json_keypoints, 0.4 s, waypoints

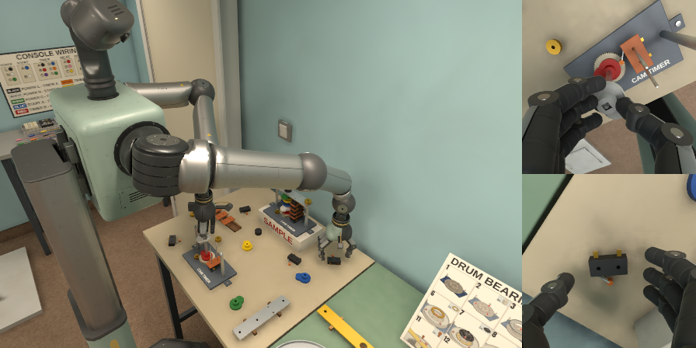R 634 -314 52, 0 0 -100, -71 70 0, 73, tips 0 -47 145, 23 45 146, 0 44 147, -23 45 146. L 275 -5 145, -2 6 -100, -63 -77 -3, 18, tips 0 16 144, 23 -12 146, 0 -19 147, -23 -13 146. Base. Camera -138 -809 939, 54 65 -53, 77 -64 0
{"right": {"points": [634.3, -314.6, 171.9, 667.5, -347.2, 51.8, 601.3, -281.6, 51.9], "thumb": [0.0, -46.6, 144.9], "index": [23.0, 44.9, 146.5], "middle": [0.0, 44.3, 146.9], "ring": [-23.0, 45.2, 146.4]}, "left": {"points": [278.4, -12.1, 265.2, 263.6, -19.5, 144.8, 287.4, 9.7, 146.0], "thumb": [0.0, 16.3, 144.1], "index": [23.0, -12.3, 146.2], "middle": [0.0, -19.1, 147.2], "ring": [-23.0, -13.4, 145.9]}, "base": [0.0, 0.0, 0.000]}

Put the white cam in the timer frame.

{"right": {"points": [634.6, -314.7, 172.4, 668.1, -347.9, 52.6, 601.3, -282.7, 52.2], "thumb": [0.0, -47.0, 144.9], "index": [23.0, 45.5, 146.4], "middle": [0.0, 44.6, 146.9], "ring": [-23.0, 44.7, 147.1]}, "left": {"points": [278.4, -12.0, 259.2, 268.3, -13.7, 139.1, 282.6, 3.9, 139.8], "thumb": [0.0, 13.9, 143.4], "index": [23.0, -12.2, 146.3], "middle": [0.0, -16.0, 146.5], "ring": [-23.0, -13.3, 145.9]}, "base": [0.3, -0.2, 0.000]}
